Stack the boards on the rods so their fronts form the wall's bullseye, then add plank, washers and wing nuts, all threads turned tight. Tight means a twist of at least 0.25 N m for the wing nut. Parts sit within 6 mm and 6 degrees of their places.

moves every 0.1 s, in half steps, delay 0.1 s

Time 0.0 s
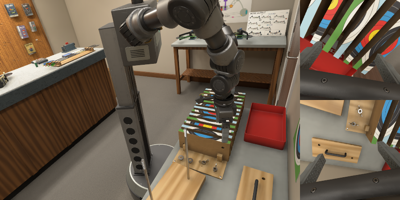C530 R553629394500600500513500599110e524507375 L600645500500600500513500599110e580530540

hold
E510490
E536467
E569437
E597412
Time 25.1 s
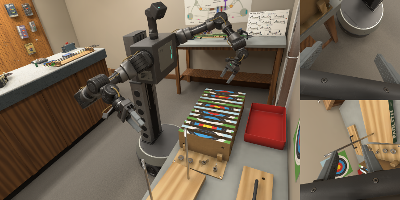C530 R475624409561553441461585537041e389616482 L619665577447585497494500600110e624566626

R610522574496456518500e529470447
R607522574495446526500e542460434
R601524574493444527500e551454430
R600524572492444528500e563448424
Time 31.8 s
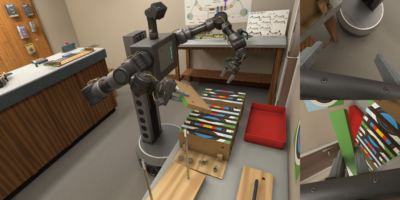C530 R523606426587549511452587493020e417595451 L619665577447585497494500600110e624566626

R425492382501534465500e450550543
R422490379498534465500e461546537
R422492382497534466500e471544533
R422488382495534465500e481542526
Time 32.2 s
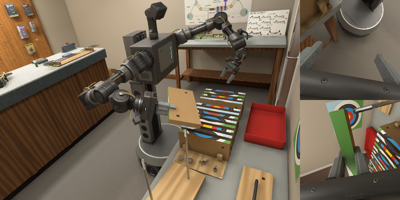C530 R505604399596524487476597503020e406608460 L619665577447585497494500600110e624566626

R421490381494536466500e489540520
R419492379491540469500
R424502386491546477500
R431514399494548486500
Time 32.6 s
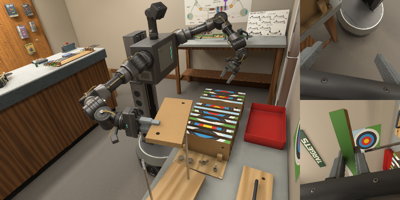C530 R489603375592503460497600501020e404615464 L619665577447585497494500600110e624566626

R451522430497542494500
R473526459500530497500e500530511
R491518486500516500500
hold
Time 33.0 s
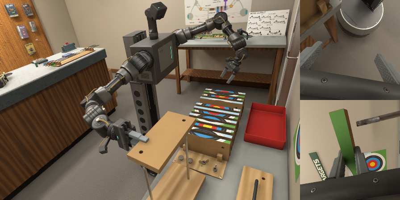C530 R482608365581500441500600500020e404619465 L619665577447585497494500600110e624566626

hold
hold
R501496501500498497500
hold
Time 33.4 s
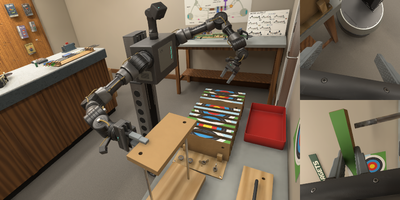C530 R482608365581500441500600500020e404620466 L619665577447585497494500600110e624566626

R503498500
hold
R503500500
R500506500
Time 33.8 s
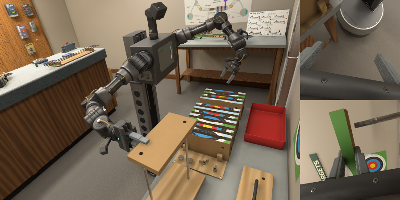C530 R482608365581500441500600500020e404620466 L619665577447585497494500600110e624566626

R500512500
R499514501
R500512500
R500510500
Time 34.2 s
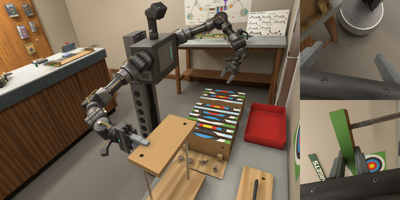C530 R482611365581500441500600500020e404621466 L619665577447585497494500600110e624566626

hold
R500502503
hold
hold
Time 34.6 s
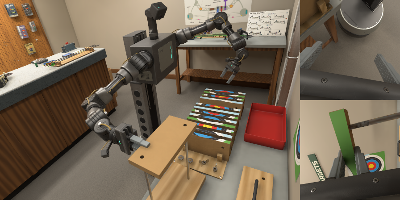C530 R482612365581500441500600500020e404621466 L619665577447585497494500600110e624566626

hold
R500516500
R500536500
R500568500
R500590500e510540510
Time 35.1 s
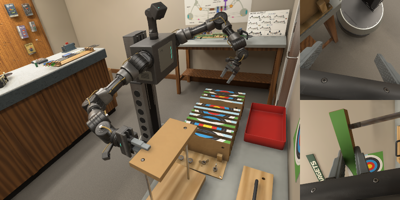C530 R482619365581500441500600500020e404624467 L619665577447585497494500600110e624566626

R499614501e516554513
R500624500e523556511
R499634501e528558508
R501632501
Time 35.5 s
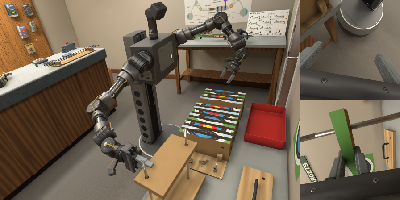C530 R482644365581499441501600500020e409634469 L619665577447585497494500600110e624566626

R499626501504500504500e538556504
R500610500507502510500e541552504
R500584500507502510500e538542501
R501558501503500506514e531530500
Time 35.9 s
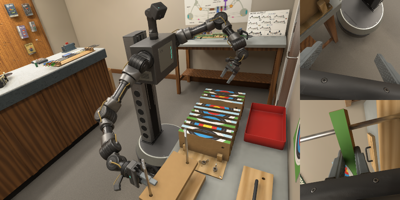C530 R482667365580505441496600503020e417645469 L619665577447585497494500600110e624566626

R500528503e517514500
Re507506498
R500498500503500500500
R500502500504500501500
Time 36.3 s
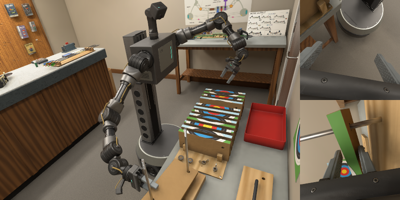C530 R482670365580506441495600504034e419647469 L619665577447585497494500600110e624566626

R501508499509500511500
R499520501516500524500
R487530510520500531500
R473538522522500529500
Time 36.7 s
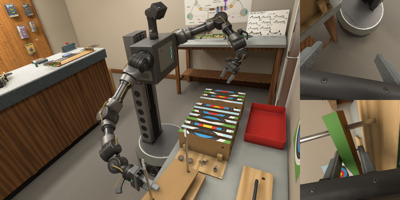C530 R482673365579519442484598511034e417644468 L619665577447585497494500600110e624566626

R471536522519500524500
R476528516513500515500
R489516509506500508500
hold
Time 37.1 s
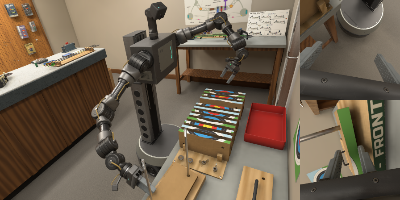C530 R477680369575537445470593522034e412638468 L619665577447585497494500600110e624566626

hold
R500500500
hold
R486494509
R462480527e466500532
R451458542500500500496
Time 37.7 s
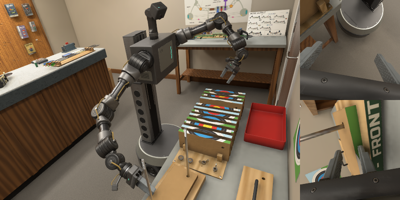C530 R476680369575537445470593522034e411637468 L619665577447585497494500600110e624566626

R458430543
R479404536
R499382530500498500500
R523378534499494499500e473464507
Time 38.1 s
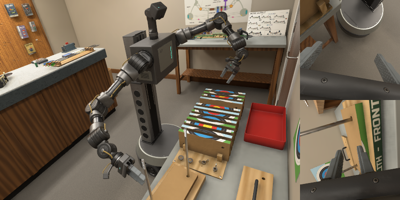C530 R468664378574538445470593522030e399632478 L619665577447585497494500600110e624566626

R546384542499488499500e484470499
R570410554500482500500e497480492
R596442565500480500500
R613472574500478500500
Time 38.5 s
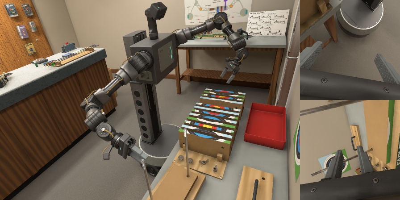C530 R476645385578537450468593520030e397628477 L619665577447585497494500600110e624566626

R616494576499476501500e520502477
R613502574496468510500e525486463
R601506568490458521500e530454443
R590510562486450531500e539428429
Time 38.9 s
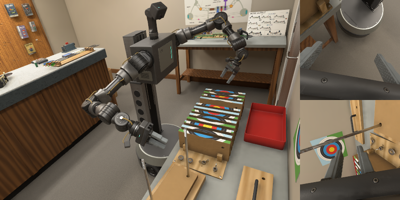C530 R501643402585541466461591511030e402623469 L619665577447585497494500600110e624566626

R581512560483448537500e549416424
R580512558482448538500e561412423
R580512558481450540500e573396423
R580512558479452541500e590392425
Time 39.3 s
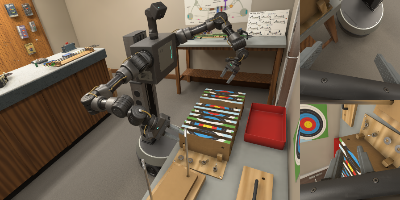C530 R518645414580559490440578483030e413605454 L619665577447585497494500600110e624566626

R581512560479454541500
R586510558479456544500
R587514560481456546500
R591512561481458548500
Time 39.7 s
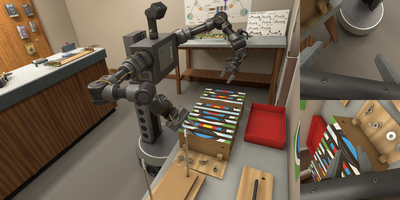C530 R532647424563577501431557456030e430590444 L619665577447585497494500600110e624566626

R588510561481460548500
R588508561482460550500
R588508561484460551500
R588514558485462550500
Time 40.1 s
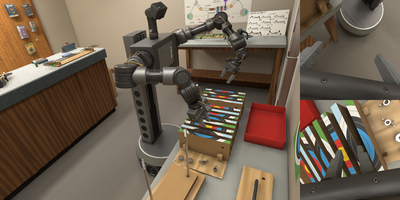C530 R550650436533594505433527430030e467572439 L619665577447585497494500600110e624566626

R584526557488466544500
R567538546492474531500
R544546529496486516500
R520540511
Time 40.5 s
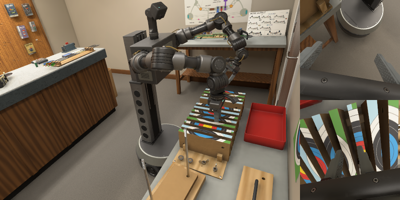C530 R567655447502600501448502415030e507565450 L620665577447585497494500600110e624566626

R506522503
hold
R501498501
hold
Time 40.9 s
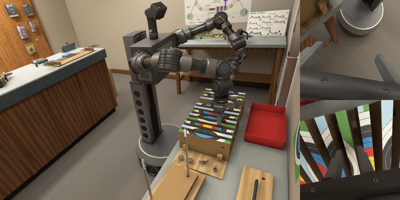C530 R570660448500600500449500414030e512568451 L619665577447585497494500600110e624566626

hold
hold
R499500499
hold
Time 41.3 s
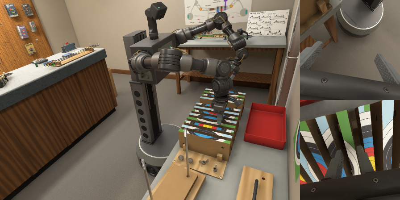C530 R570660448500600500449500414030e512568451 L619665577447585497494500600110e624566626

hold
R500528497
R500554497
R499560499
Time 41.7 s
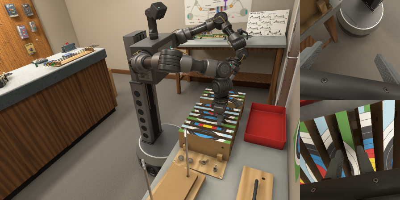C530 R570665448500600500449500414030e513572451 L619665577447585497494500600110e624566626

R500542500
R500520500
R499506501
hold
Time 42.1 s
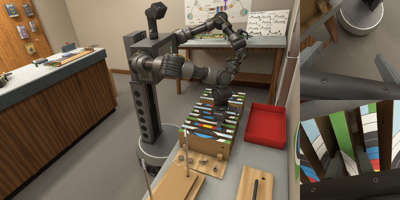C530 R570671448500600500449500414030e514575450 L619665577447585497494500600110e624566626

R500500500499500501470
hold
hold
hold
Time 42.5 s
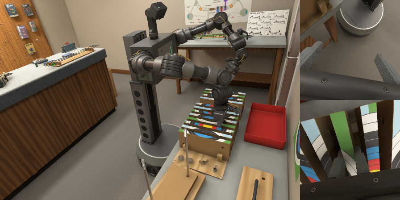C530 R570671448500600500449500414020e514575451 L619665577447585497494500600110e624566626

hold
hold
R500468500
R500436500501502499500
R501398501
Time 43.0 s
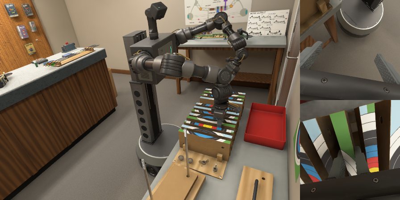C530 R570667448500600500449500414020e514574451 L620665577447585497494500600110e624566626

R499378501500500500500
R500364503e485418524
R500362503506500497500e482420524
R494380511520508488500
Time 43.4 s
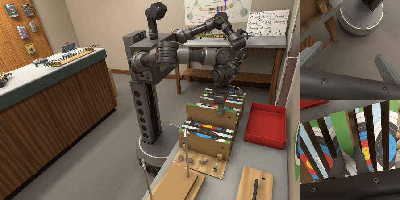C530 R570640448501600501449502414020e509557454 L619665577447585497494500600110e624566626

R489400517536516477500
R471424516543526470500
R453438508543534467500
R433444497543540464500
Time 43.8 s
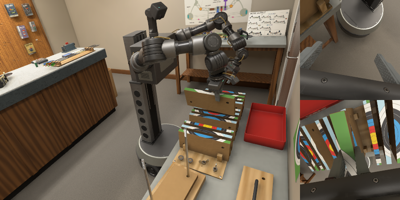C530 R565623451523594524439533428020e487557446 L619665577447585497494500600110e624566626

R419444483539540463500
R405446466536540460500
R396450449532540459500
R393458438528540457500
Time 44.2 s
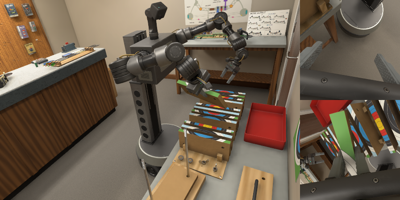C530 R550613446551579535436561454020e460568440 L619665577447585497494500600110e624566626

R394464431526540456500
R400470422522540452500
R407476412518540450500
R414482402515540450500e402602561
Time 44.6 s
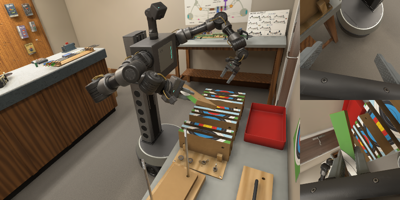C530 R527606429584548525454588486020e420594449 L619665577447585497494500600110e624566626

R419486394511542449500e422596558
R424486386506542448500e441594557
R422488382504544450500e457582550
R422488379499544458500e474566539
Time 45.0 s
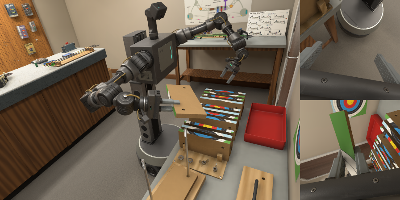C530 R510603407599514499486599500020e407613460 L619665577447585497494500600110e624566626

R422492379497544469500e485548530
R419494379497544483500e495526514
R418500378498546493500
R419506382501550499500
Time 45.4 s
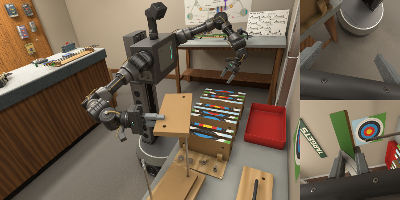C530 R493602382595499469500600500020e405619464 L619665577447585497494500600110e624566626

R429516395500552500500
R447524423500542500500e502520507
R467528451500530500500
R484520476500516500500
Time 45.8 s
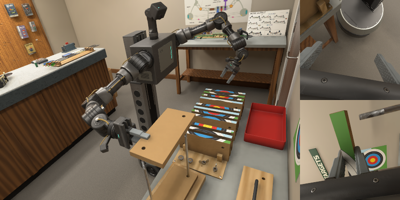C530 R482607366582500443501600500020e405622465 L619665577447585497494500600110e624566626

hold
hold
hold
hold
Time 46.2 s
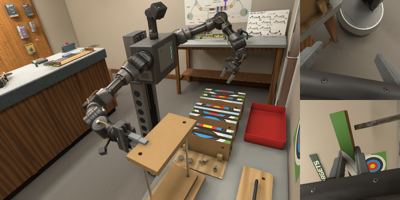C530 R481609365581500441500600500020e405622465 L619665577447585497494500600110e624566626

hold
R503496503
hold
hold
hold
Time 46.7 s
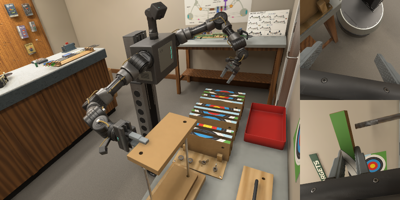C530 R482608365581500441500600500020e405622465 L619665577447585497494500600110e624566626

R500508500
R500516500
R500524500
R499530501
R499546501
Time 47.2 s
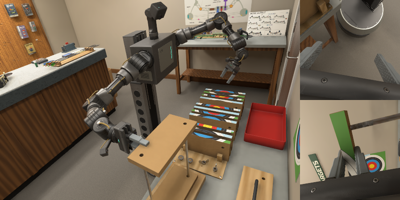C530 R482611365581500441500600500020e405623466 L619665577447585497494500600110e624566626

R499564501
R500586500e509538511
R500604500e516548513
R501616501e520552511
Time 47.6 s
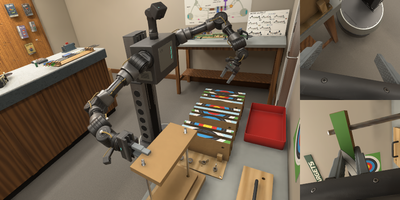C530 R481626365581500441500600500020e407631468 L619665577447585497494500600110e624566626

R501620501e524550510
R499620501e527548507
R499618501503500500500e530544504
R500608500506500506500e530536501
